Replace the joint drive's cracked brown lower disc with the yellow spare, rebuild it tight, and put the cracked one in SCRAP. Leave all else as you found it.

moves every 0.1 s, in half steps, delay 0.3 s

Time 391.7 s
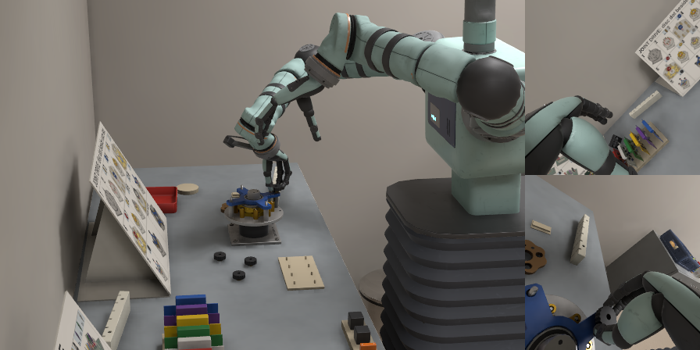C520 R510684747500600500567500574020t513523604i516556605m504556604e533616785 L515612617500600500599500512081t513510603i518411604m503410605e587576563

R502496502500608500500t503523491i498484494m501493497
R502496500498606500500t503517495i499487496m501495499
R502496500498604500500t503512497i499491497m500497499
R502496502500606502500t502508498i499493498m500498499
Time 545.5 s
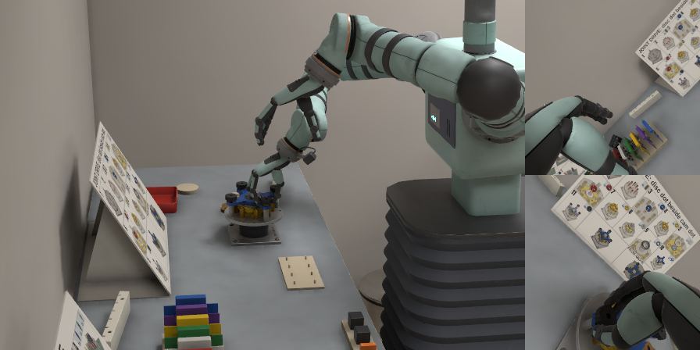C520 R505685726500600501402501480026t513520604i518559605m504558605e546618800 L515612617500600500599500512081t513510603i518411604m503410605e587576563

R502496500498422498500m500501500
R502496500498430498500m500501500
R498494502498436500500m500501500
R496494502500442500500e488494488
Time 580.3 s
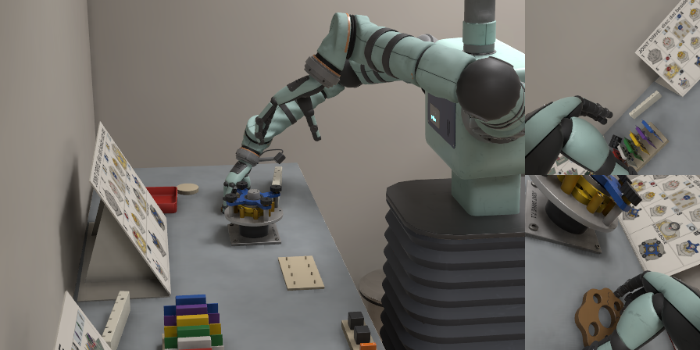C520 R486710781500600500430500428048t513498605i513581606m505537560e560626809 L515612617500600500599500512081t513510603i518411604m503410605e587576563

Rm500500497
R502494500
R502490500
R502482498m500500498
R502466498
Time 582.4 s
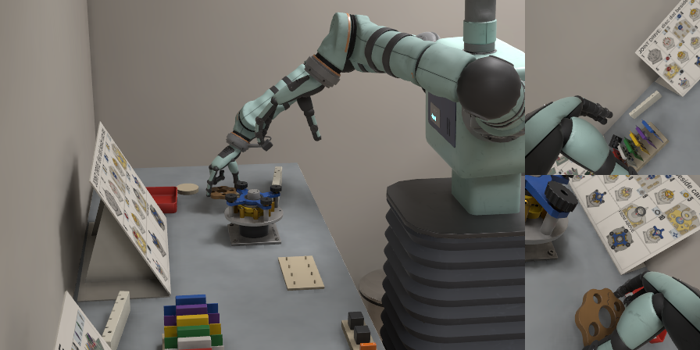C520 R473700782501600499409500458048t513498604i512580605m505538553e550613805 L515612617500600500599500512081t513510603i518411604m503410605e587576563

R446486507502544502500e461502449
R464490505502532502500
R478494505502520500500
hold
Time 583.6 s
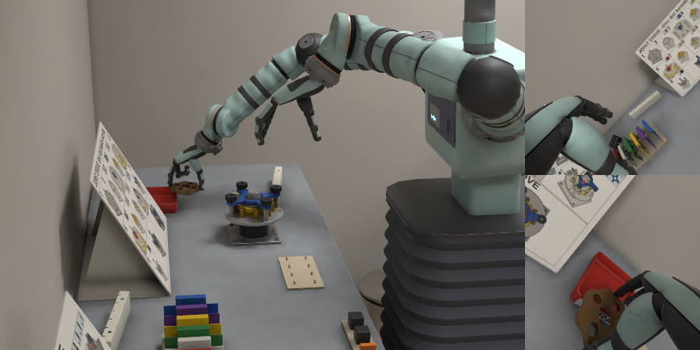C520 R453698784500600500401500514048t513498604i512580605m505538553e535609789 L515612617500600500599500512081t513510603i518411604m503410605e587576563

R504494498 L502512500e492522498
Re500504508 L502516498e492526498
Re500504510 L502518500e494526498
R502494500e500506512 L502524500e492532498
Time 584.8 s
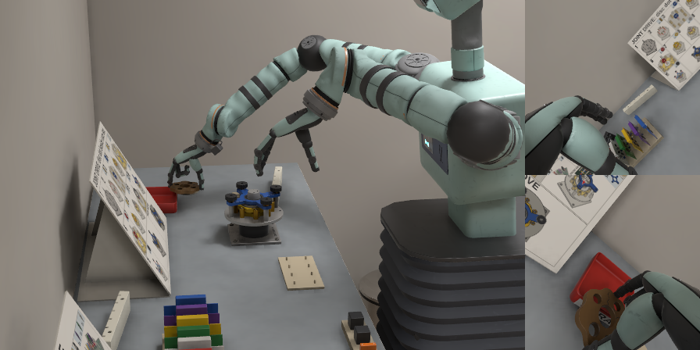C520 R453697784499600500401499514048t513498604i512580605m505538553e536613795 L514629617500600500599500512081t513510603i518411604m503410605e584595561

Re506522516 L502538500e490552496
Re506524516 L502538500e488550496
Re506526514 L504536500e488550496
Re506528514 L504532500e488550496
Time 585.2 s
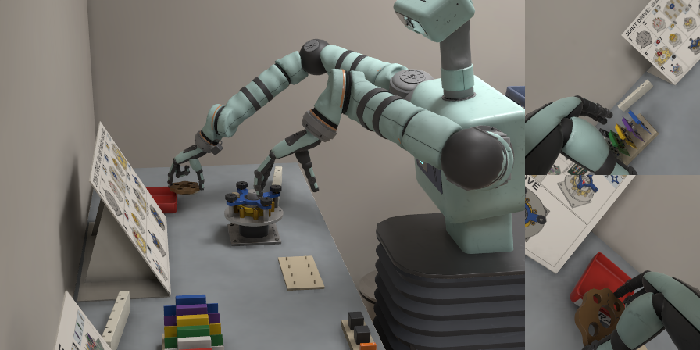C520 R453697784499600500401499514049t513498604i512580605m505538553e538616799 L514638617500600500599500512081t513510603i518411604m503410605e582605560

R504496500e506530512 L504530500e488546496
Re504526508 L502526500e490540496
R502498500e500522504 L502522498e490534496
Re498520504 L504518500e492530496
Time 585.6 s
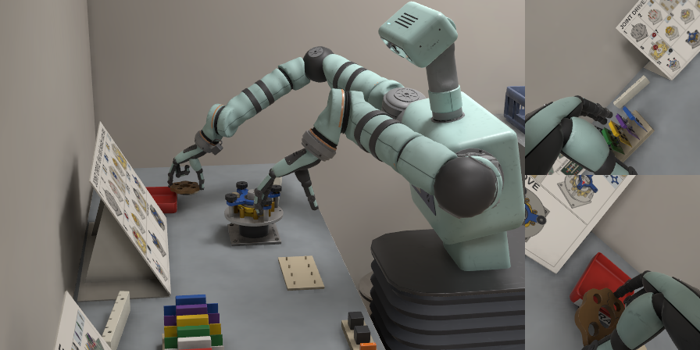C520 R453697784499600500401499514049t513498605i512580605m505538553e541622803 L514647617500600500599500512081t513510603i518411604m503410605e580616559

L504514500500500502500e494520498
R504500498e496516500 L504510500e494520496
R502498498e496512500 L504504500e494512498
R502500500500500498500 L504502500e494506500
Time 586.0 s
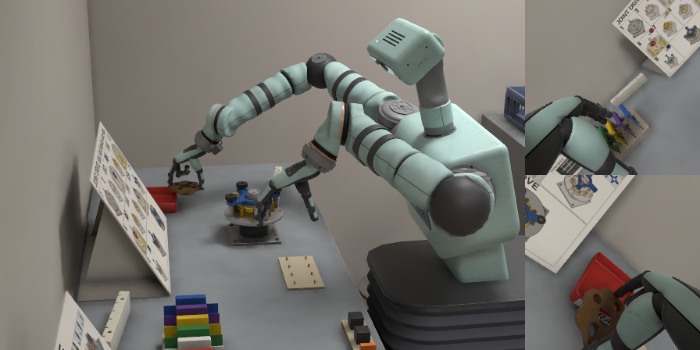C520 R453697784499600500401499514049t513498605i512580605m505538553e542626804 L514651617499600500599501512081t513510603i518411604m503410605e579622558

Le496502500
hold
hold
hold
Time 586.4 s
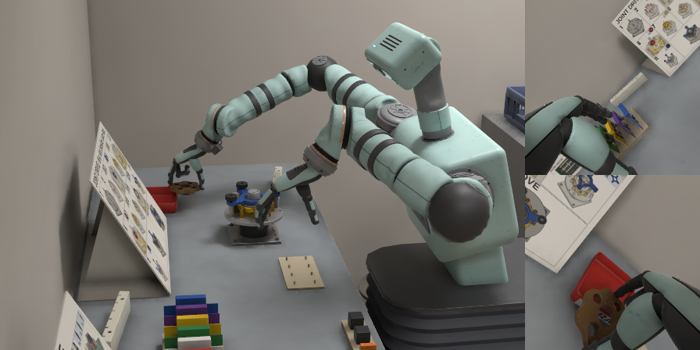C520 R453697784500600500401500514049t513498605i512580605m505538553e542627805 L515652617499600500599501512081t513510603i518411604m503410605e579623558

R490498500500510500500
R476498503500522500500
R458496503502536500500
R442494505502548502500
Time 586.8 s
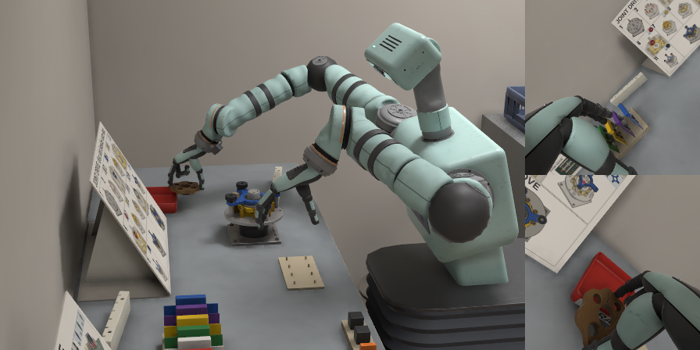C520 R451697784500600500402500520049t513498605i512580605m505538553e541628804 L515652617499600500599501512081t513510603i518411604m503410605e579623558

R436492506500554502500
R438492503500552502500
R454494501502540502500
R474494501502526502500
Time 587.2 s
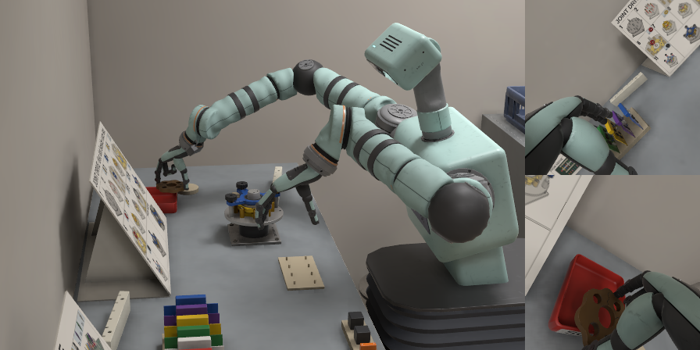C520 R440697786500600499413501549049t513498605i512580605m505538553e529629795 L515652617500600500599500512081t513510603i518411604m503410605e579623558

R490494502
hold
R502498500
hold
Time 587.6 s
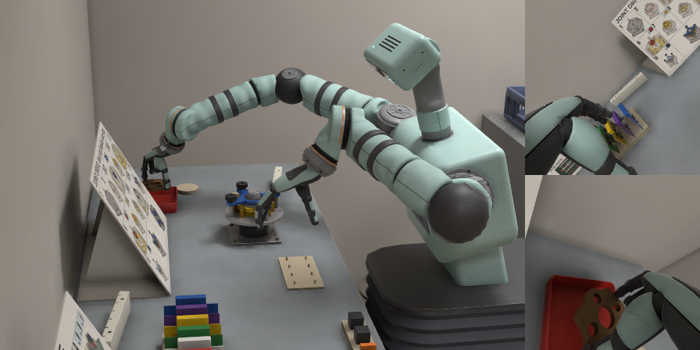C520 R432696786500600500425500566049t513498605i512580605m505538553e522631787 L515652617500600500599500512081t513510603i518411604m503410605e579623558

hold
hold
R498508502
R496520504500498500500e488512484
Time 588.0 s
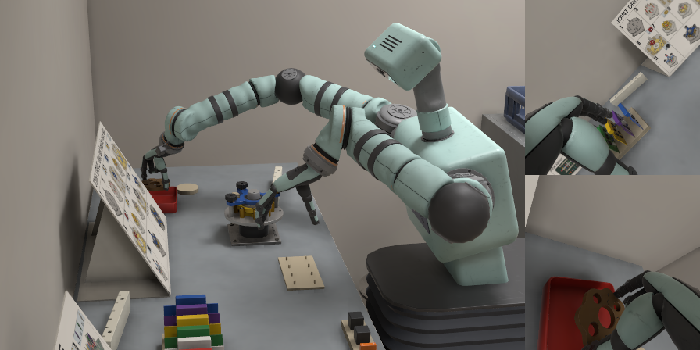C520 R432697786499600500425500566049t513498605i512580605m505538553e521631786 L515652617500600500599500512081t513510603i518411604m503410605e579623558

R496532504500496500500
R498538504t499510501
R500536502
R502526500
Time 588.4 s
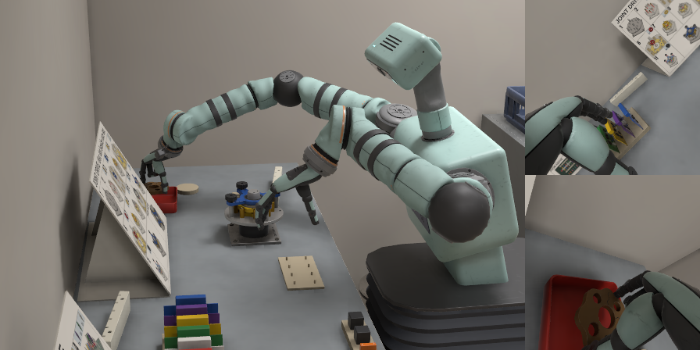C520 R431702787500600500423500564049t513498605i512580605m505538553e520633785 L515652617500600500599500512081t513510603i518411604m503410605e579623558

R502518500
R504512500
R504504500
hold
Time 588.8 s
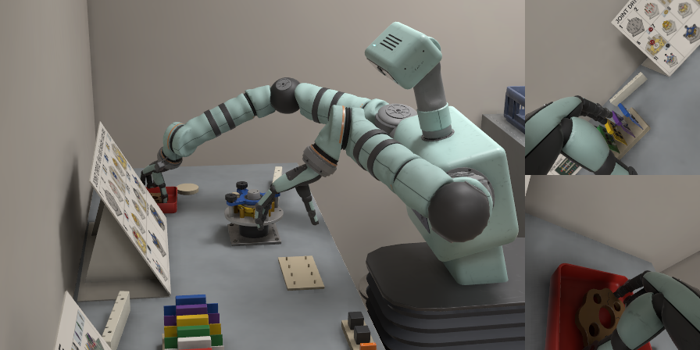C520 R431709787500600500423500564048t512498604i512580605m505538553e519637784 L515652617500600500599500512081t513510603i518411604m503410605e579623558

hold
Rt500505501i500495501
Rt501500500i500499500
Rt500499500i500501500
Rt500499500i500502500
Rt500498500i500502500
Rt500498500i500502500
Rt500496499i500504499m500499503
Rm500499506
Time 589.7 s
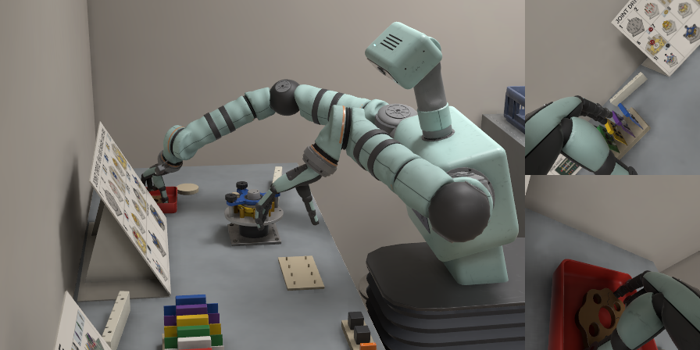C520 R431709787500600500423500564054t512495604i512584605m505538553e519638784 L515652617500600500599500512081t513510603i518411604m503410605e579623558

Rm500499506
Rt500499500m500500505
Rm500500504
hold
hold
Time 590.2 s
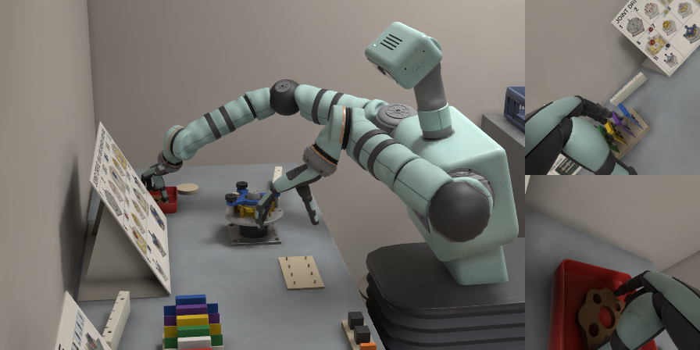C520 R431709787500600500423500564058t512491603i512587604m505537560e519638784 L515652617500600500599500512081t513510603i518411604m503410605e579623558

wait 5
R502490500
R504478500
R504466500
R502460498
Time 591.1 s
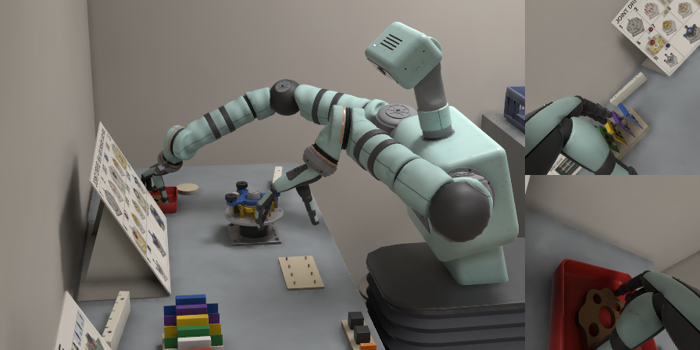C520 R431709787500600500423500564058t512491604i512587604m505537562e519637784 L515652617500600500599500512081t513510603i518411604m503410605e579623558

R504454498
R504448500
R506436500
R514420498
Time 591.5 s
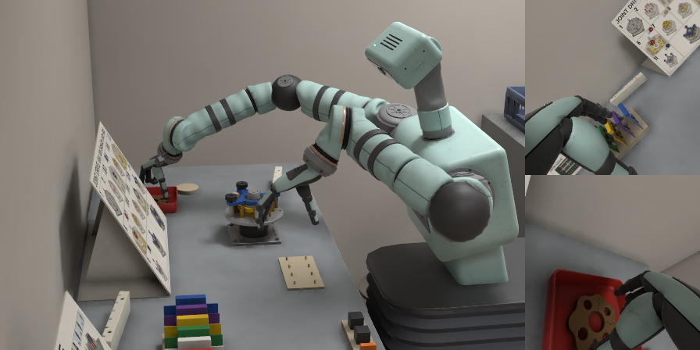C520 R431701787499600500423500564058t512491604i512587604m505537562e520634785 L515652617500600500599500512081t513510603i518411604m503410605e579623558

R532416493e524454515 Le496502500
R552422489
R568426484
R574430484
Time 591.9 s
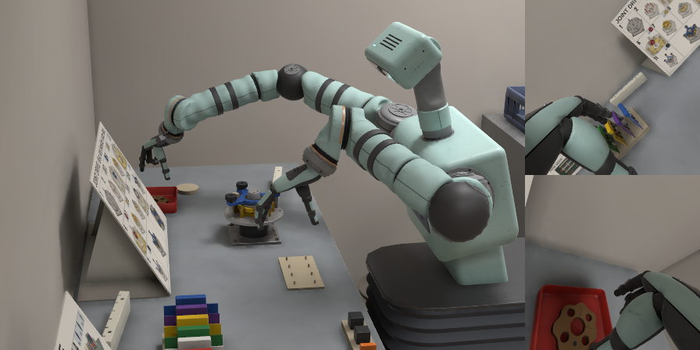C520 R434685786499600500423499564058t512491604i512587604m505537562e525625788 L515652617500600500599500512081t513510603i518411604m503410605e579623558

R568438486
R558448487
R546460489
R530472493
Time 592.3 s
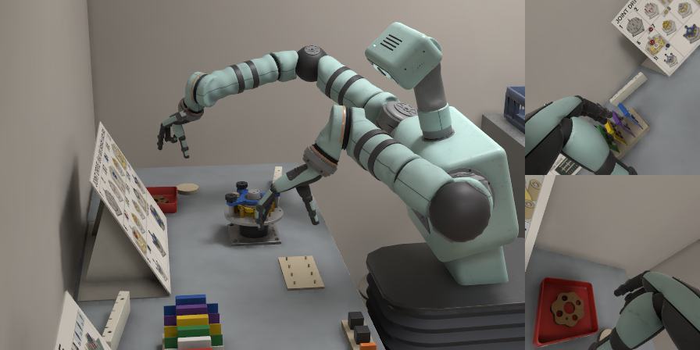C520 R448671783498600500423499564058t512491604i512587604m505537562e537617797 L515652617500600500599500512081t513510603i518411604m503410605e579623558

R518482498
hold
hold
hold
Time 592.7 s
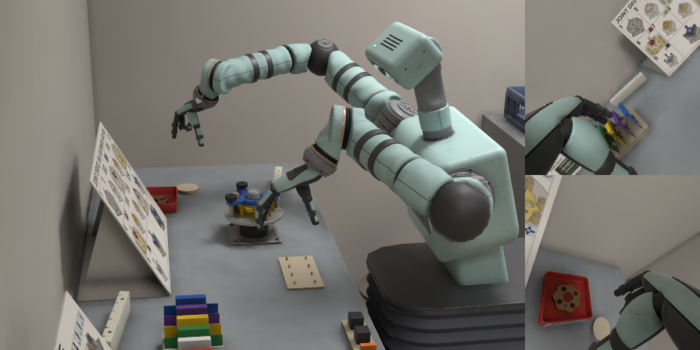C520 R455664781499600500423499564058t512491604i512587604m505537562e542616800 L515652617500600500599500512081t513510603i518411604m503410605e579623558

hold
hold
hold
hold
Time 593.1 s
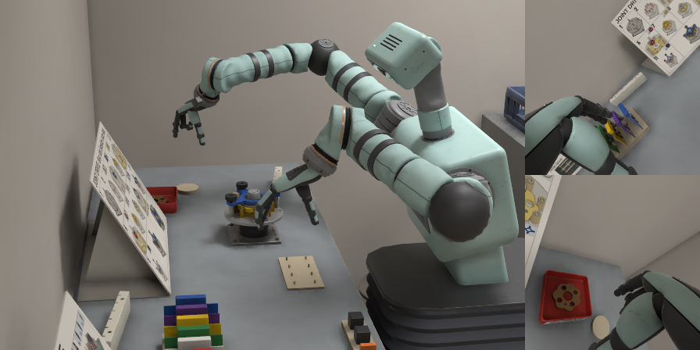C520 R455664781499600500423500564058t512491604i512587604m505537562e542616800 L515652617500600500599500512081t513510603i518411604m503410605e579623558

hold
hold
hold
hold
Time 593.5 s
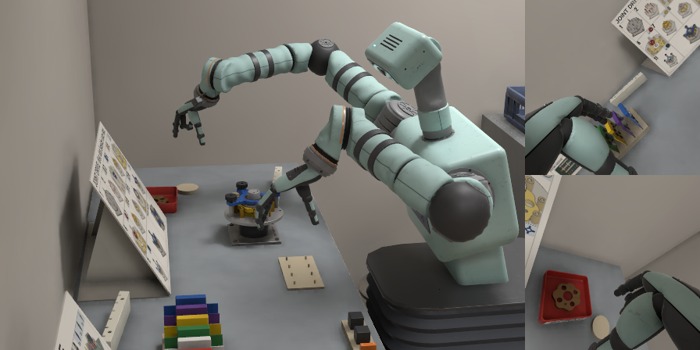C520 R455664781500600500423500564058t512491604i512587604m505537562e542616800 L515652617500600500599500512081t513510603i518411604m503410605e579623558

hold
hold
hold
hold
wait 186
done
